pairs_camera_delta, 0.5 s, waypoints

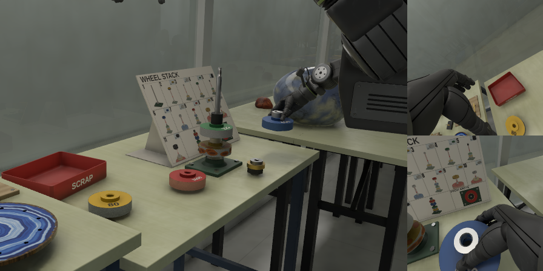R 235 -56 1462, -59 78 -22, -36 -1 93, 70, tips 11 -1 106, 17 80 106, 3 83 105, -11 80 102, -23 80 90. L -138 -298 980, -5 96 27, 95 13 -29, 81, tips 13 10 103, 18 -89 104, 3 -90 105, -11 -90 102, -24 -88 86. Base. Camera 1207, 5 -96 -27

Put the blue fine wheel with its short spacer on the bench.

R: position x=+19 y=+94 z=+44 rotation rx=-0.6 ry=+13.1 rz=+3.0 grip=-15 thumb thumb_x=+2 thumb_y=+25 thumb_z=+1 index index_x=-1 index_y=-13 index_z=+1 middle middle_x=+0 middle_y=-12 middle_z=+0 ring ring_x=+1 ring_y=-7 ring_z=+1 little little_x=+0 little_y=+1 little_z=+0 | L: position x=+0 y=+0 z=+0 rotation rx=+0.1 ry=+0.0 rz=+0.0 | base forward=+0 left=+0 turn_left=+0.0
